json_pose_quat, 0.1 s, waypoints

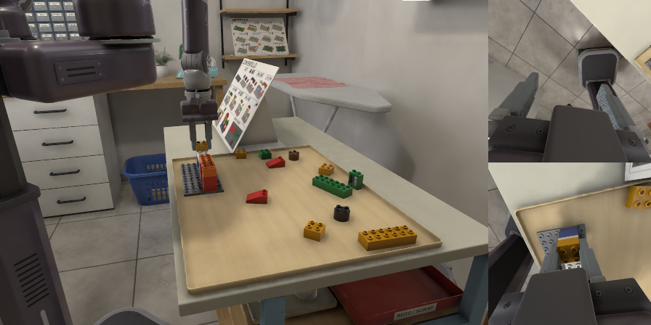R 341 -114 71, -1 0 -100, 70 -71 -1, 31. L 410 263 312, -1 0 -100, -27 -96 0, 94. Base. Camera -341 -677 362, 79 49 -37, 52 -85 -2
{"right": {"position": [0.341, -0.114, 0.071], "rotation": [0.003, -0.926, -0.378, 0.004], "gripper": 0.031}, "left": {"position": [0.410, 0.263, 0.312], "rotation": [0.001, 0.991, -0.137, -0.003], "gripper": 0.094}, "base": [0.000, 0.000, 0.000]}

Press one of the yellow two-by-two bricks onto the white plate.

{"right": {"position": [0.342, -0.114, 0.072], "rotation": [-0.003, -0.926, -0.378, 0.002], "gripper": 0.041}, "left": {"position": [0.411, 0.263, 0.312], "rotation": [0.001, 0.990, -0.140, -0.002]}, "base": [0.000, 0.000, 0.001]}
